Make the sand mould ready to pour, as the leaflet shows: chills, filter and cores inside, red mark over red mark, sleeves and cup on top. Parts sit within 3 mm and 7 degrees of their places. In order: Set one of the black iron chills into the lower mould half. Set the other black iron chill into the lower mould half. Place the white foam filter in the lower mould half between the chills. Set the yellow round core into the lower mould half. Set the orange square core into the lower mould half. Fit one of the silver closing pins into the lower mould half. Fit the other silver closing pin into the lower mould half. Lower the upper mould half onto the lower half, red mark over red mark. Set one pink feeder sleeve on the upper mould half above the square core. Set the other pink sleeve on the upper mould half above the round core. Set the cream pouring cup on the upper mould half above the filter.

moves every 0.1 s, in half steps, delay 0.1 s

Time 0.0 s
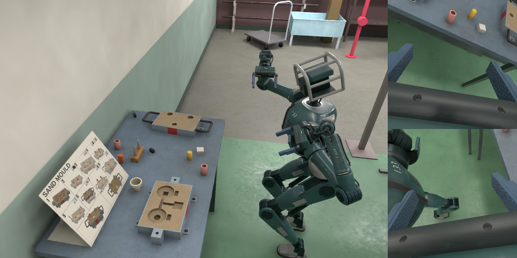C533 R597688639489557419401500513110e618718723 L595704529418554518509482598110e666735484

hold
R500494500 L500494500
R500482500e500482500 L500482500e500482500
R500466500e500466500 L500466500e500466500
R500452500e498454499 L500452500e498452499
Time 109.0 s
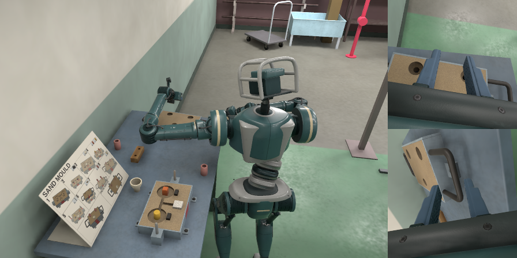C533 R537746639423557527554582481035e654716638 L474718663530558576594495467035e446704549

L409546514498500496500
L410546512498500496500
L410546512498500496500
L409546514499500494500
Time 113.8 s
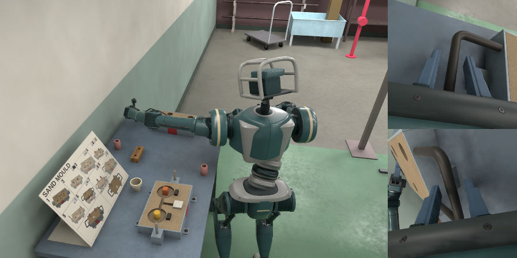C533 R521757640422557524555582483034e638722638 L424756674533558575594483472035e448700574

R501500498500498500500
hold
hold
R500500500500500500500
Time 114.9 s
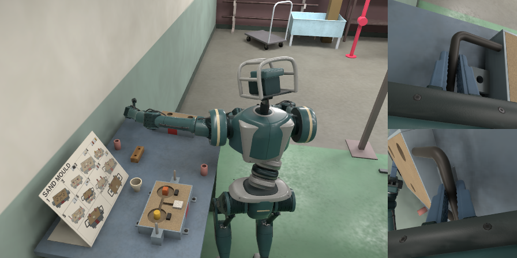C533 R521757641423560522558580483014e638721638 L424755673532559574595484472014e447700572

R543406517505504508500e544448509 L580408531505506496500
R562416522505504508500e564454502 L601416539505506496500
R569426526505504508500e573458496 L607428543505506496500
R569432526505504508500e575464490 L608434546506508494500
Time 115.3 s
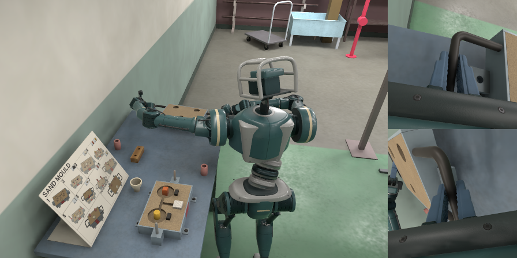C533 R533745645424561524558580481014e647712640 L437744679533560573594484470014e447696569

R571434525505504508500e576468484 L611434545
R571436523503504507500e574464480 L610434542505508496500
R572436524503504507500e572462474 L610434542
R572436524504504505500 L610432542505506496500
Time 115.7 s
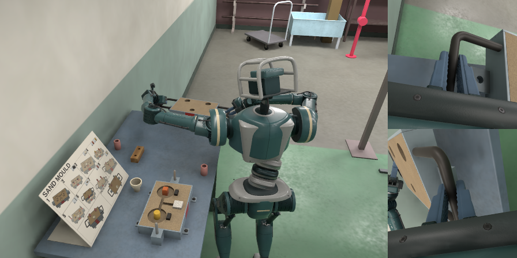C533 R550736650425561527557579479014e664704636 L455736687537559572593483467014e448692573

R571436525506504506500 L610430542505506496500
R571438525506504506500 L610432540505506496500
R571438525506504506500e562472456 L610432540503506495500
R571436525506504506500 L611432541503506495500
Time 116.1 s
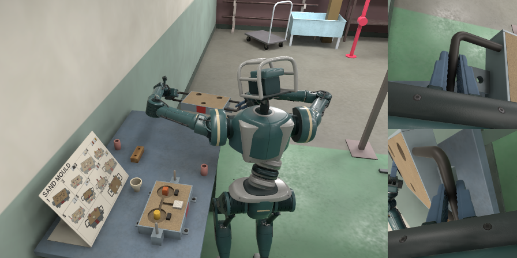C533 R567728655426561529557579477014e680699628 L474729696539559570591483463014e451687580

R572436524506504506500 L611430541505506496500
R571436525507504504500 L611430538505506496500
R571436525507504504500 L607430536505504496500
R567438525507504504500 L604432534505504496500
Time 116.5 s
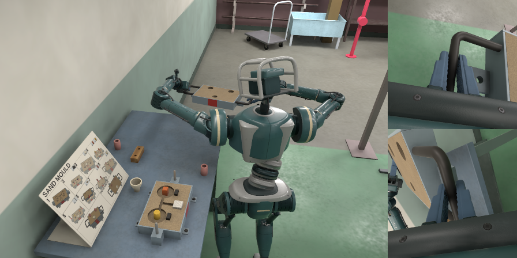C533 R585720660427562531556579475014e693696618 L493721705543559569590482460014e457681591

R562442522507504504500 L600434532505504496500
R549448519 L587438526
R535454515506502506500 L571446518503502495500
R514462508 L547454508
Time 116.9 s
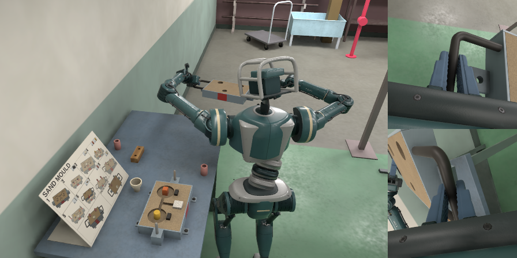C533 R598714665428562532556579473014e700695609 L507715711544559568589482458014e464676600

hold
hold
hold
R489476498
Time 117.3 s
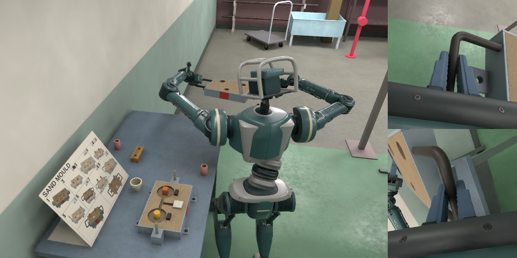C533 R601712666429562533555579473014e701695607 L510714713545559567588481457014e466675602

B500500503
B500500508
B499500515
B498499522
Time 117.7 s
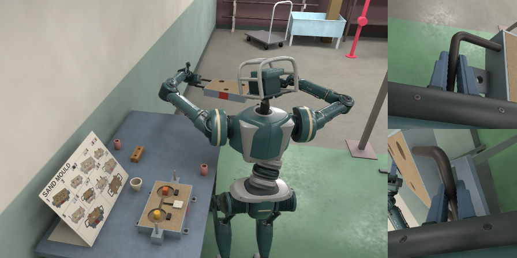C533 R600712666428562532556579473014e701695609 L509714712544559567589481458014e466675601

B498499528
B498499533
B498499539
B498499545
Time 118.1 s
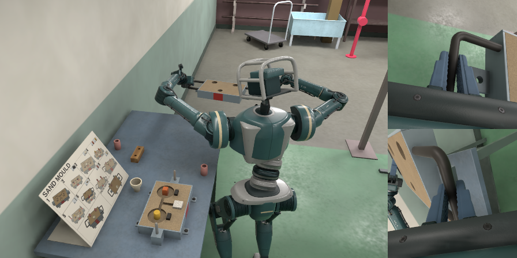C533 R589712666426562526558579478014e696695617 L495714704538559571592481466014e462675591

B498499551
R489476495506500506500 B497499556
R489476495 B496499560
B496499564
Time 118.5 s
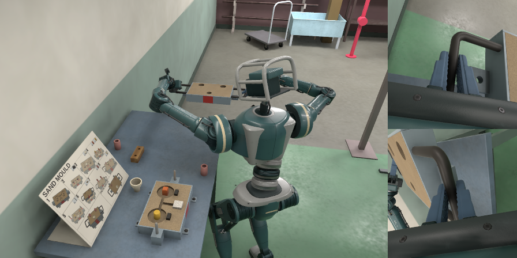C533 R571712665423562514560579487014e685695632 L472714688527559576596481481014e458675573

B496499568
B496498573
B496498576
B496498580
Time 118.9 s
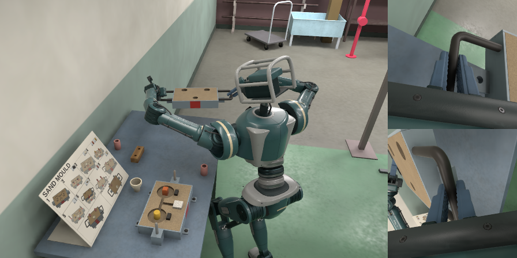C533 R551712660421562500562579498014e667695649 L450714665513559580598481498014e456675546

B496498582
B496498584
B495498585
B495498587
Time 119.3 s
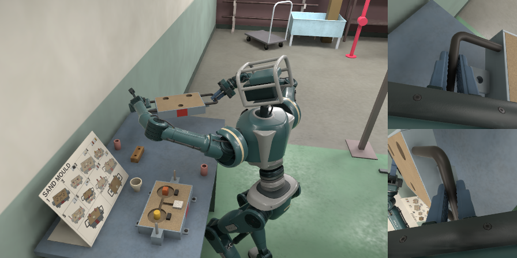C533 R523712646424562479560579515014e642695665 L424714624491559580595481524014e461675515

B495498588
B496498588
B495498589
B495498588
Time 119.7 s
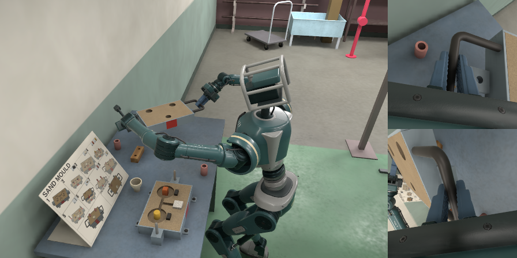C533 R501712626432562460554579530014e611695675 L411714579471559575586481548014e474675483

R496474491 B495498587
B496498585
B496498584
B496498582
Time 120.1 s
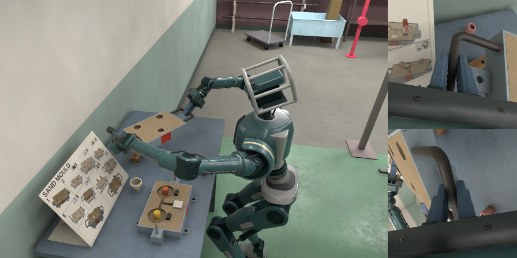C533 R485712602444562445545579542014e578695676 L409714533453559566571481568014e495675456

B495498578
B496498575
B496498571
B496499568
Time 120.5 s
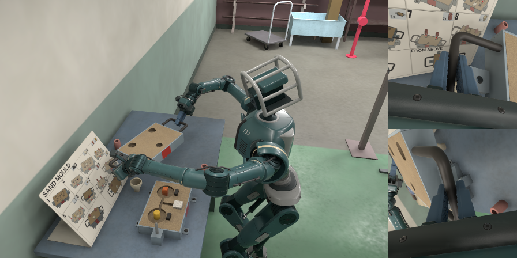C533 R476712577458562433534579552014e550695670 L418714493439559553554481582014e519675437

B496499563
B497499559
B498499554
B498499549
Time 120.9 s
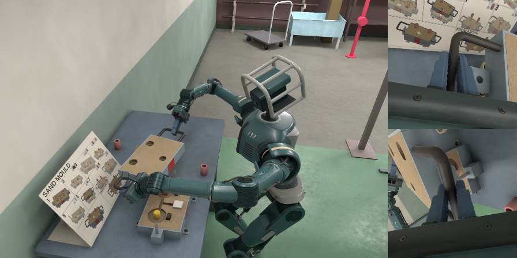C533 R473712556471562427524579557014e528695661 L431714463431559541538481591014e542675426

B497499543
B497499537
B498499532
B499499526
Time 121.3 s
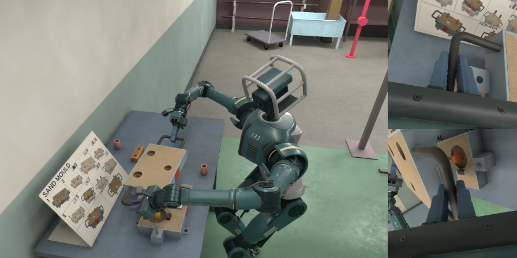C533 R474712542480562424517579559014e514695652 L443714444426559533527481594014e558675421

B499500520
B499500513
B500500506
hold
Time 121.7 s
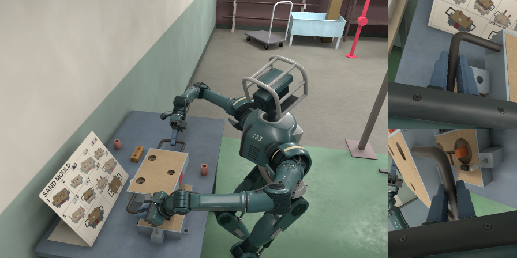C533 R474712535484562423514578560014e508695647 L449714437424559529522481596014e566675419

hold
hold
hold
R508510495499500502500 L510508495499500502500
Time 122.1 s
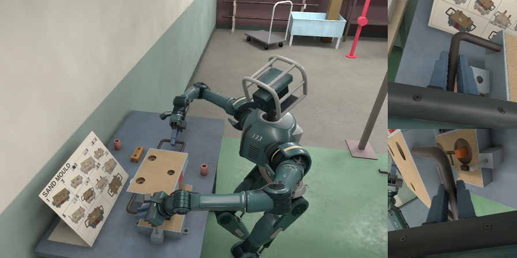C533 R474712536484562423514579560014e508695647 L449714437424559529522481596014e566675419

R511526490499498502500 L516520489499498502500
R511534483498498503500 L519524481498496503500
R509518482496498507500 L517502480
R514510490497498505500 L521506485499498506500
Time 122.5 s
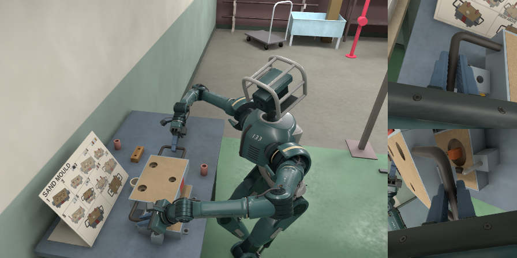C533 R475721533485562423513578561014e507698646 L451722434424559528521482596014e568678417

R510508492497498505500 L519496488500498504500
R507498497 L511482493500498504500
hold
hold
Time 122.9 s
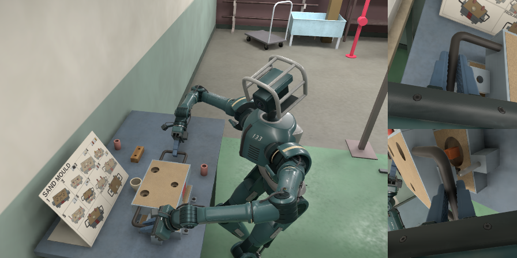C533 R476725531485562423512579560014e506700645 L454725431423558526520483596014e571680415

hold
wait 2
L506480501
R506484506 L508476503
R507482507 L507474504
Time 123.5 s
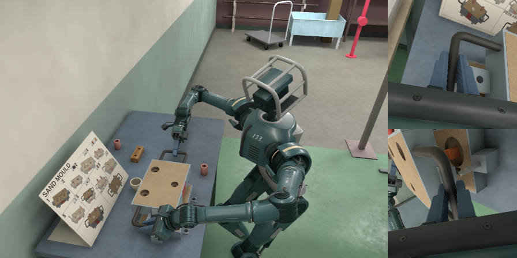C533 R476724531485562423512579560014e506699645 L454725431423558526520483596014e571680415

L507474504
hold
hold
R505486503
R505488503 L507484500501498503500
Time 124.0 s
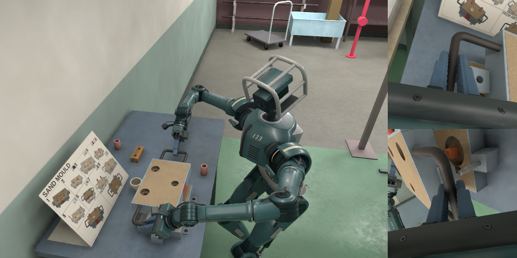C533 R477724531485561423512579560014e506699645 L454724432423558526520483596014e571680415

R508490503 L512486500
R508494503496498502500 L513488498
R508494503 L513488498501498503500
R508494503 L512488500
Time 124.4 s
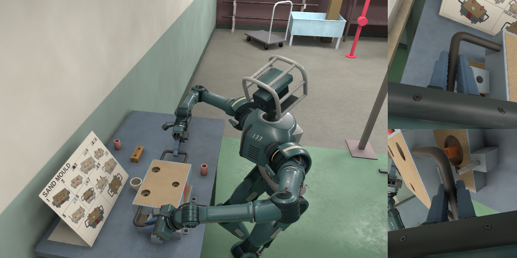C533 R477725531485561422511579560014e506700645 L455725431423558526519482597014e572680415

R510494504 L513488501501498503500
R510494504499498502500 L514488500
R508494503 L513488498500498504500
R506496501 L510490499
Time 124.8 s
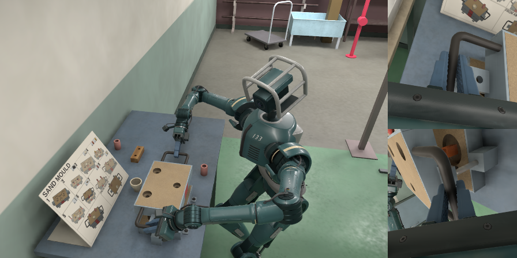C533 R478726531486561422510579560014e507700646 L457726431422558525518482597014e574680414

R505498503 L506492501
R505500503 L505494503
R504500505 L505494503
R505498503 L505494503
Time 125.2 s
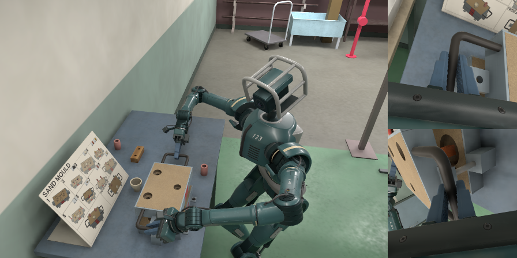C533 R478729531486561422510579560014e506701646 L457728431422558525518483597014e575681414

R505498503 L506494501
R505498503 L504492500
R505498503497500501500 L503494502
R505498503 L503494502
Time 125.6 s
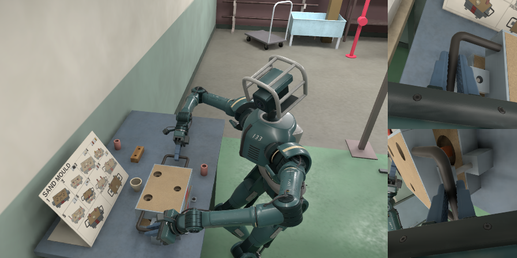C533 R478731531486561422510579560014e507702646 L457731431422558525518483597014e574682414

R505498503 L506494501
R505498503 L506494501
R504498505 L506494501
R502498504 L503494502
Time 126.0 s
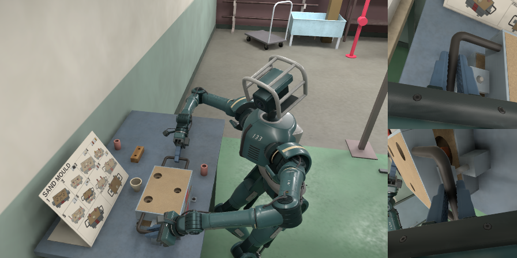C533 R478734531486561422510579560014e507703646 L457733431422558525518483597014e574683413

R503498502 L503494502
R505498503 L504494500
R505498503 L506494501
R505498503 L506494501
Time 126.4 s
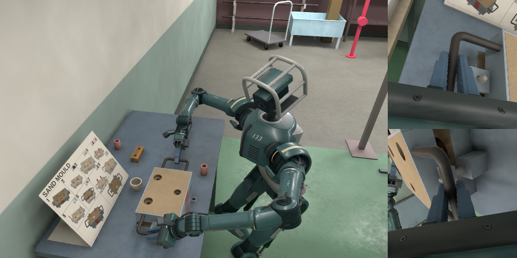C533 R478736530486561422510579560014e507704646 L457735431422558525518483597014e574684413

R504500505 L505496503
R504498505 L503494502
R505498503 L503494502
R503498502 L504494500
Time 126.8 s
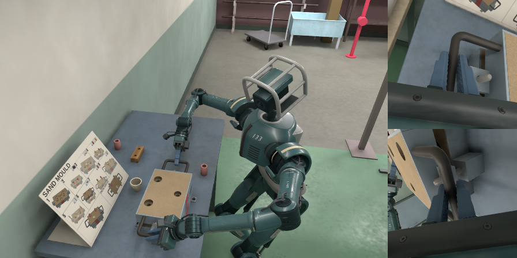C533 R478739531486561422510579560014e507705646 L457738431422558525518483597014e573686413

R503498502 L506496501
R502498504 L506494501
R505496503 L505492503
R505498503e502494504 L503494502
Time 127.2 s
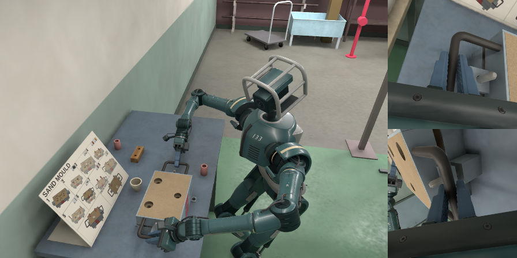C533 R478741530486561422509579560014e507706646 L457741430422558525518483597014e573687413

R505498503 L503494502
R502498504 L503494502
R502498504 L506494501
R504500505 L506496501
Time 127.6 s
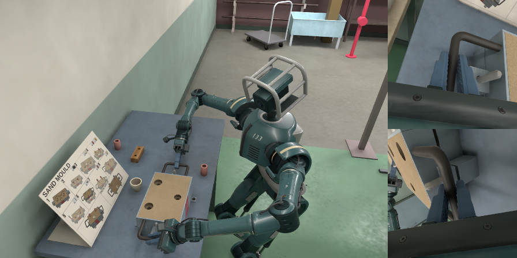C533 R478743530486561422510579560014e507706646 L457743430422557525518483597014e573688413

R503500502 L506500501
R503498502 L506502501
hold
R503490502 L504490500
hold
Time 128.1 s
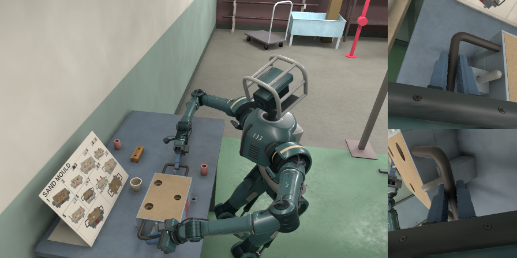C533 R478745531486560422510580560014e507707646 L457743431422557525518483597014e572688413

hold
hold
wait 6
R503498499500500500517 L502496501500500500517
hold
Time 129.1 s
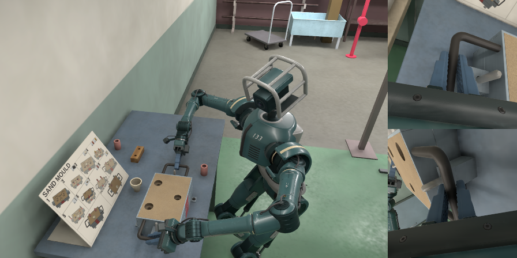C533 R478745531486561422510580560014e507707646 L457743431422557525518483597014e573688413

L504500500
hold
R501504506 L506504499
R506492518500500500500 L514488497
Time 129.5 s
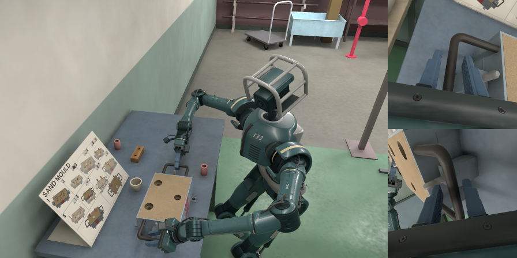C533 R478744530486560421510580559031e507706645 L457742431421557525518483597031e573688413

R506478532 L523472493
R509466546 L536456487
R511460551 L542450486
R509464546 L537452485
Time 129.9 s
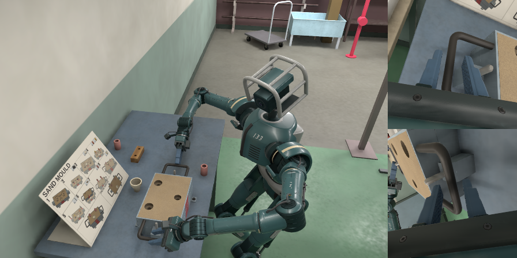C533 R480740536485560421510580559031e511705651 L462737429421557525518483597031e578686412

R506470536 L528464489e536502492
R503486518 L514482492
R501494506
L500500500
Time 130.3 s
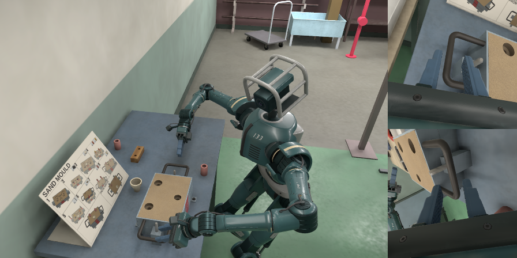C533 R481734544485560421510580559031e518702656 L468729427422557525518483597031e585685410

hold
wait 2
R498502499 L498502499
R497504498 L498504499
R497504498 L497506498
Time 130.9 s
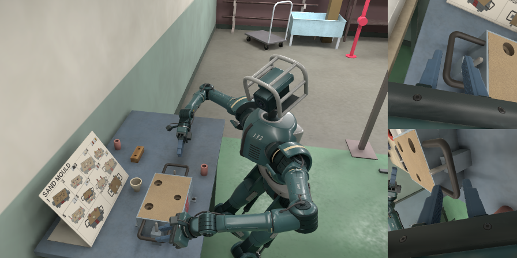C533 R481734544485560421510580559031e518702656 L468730427422557525518483597031e585685410

hold
L500502500
hold
hold
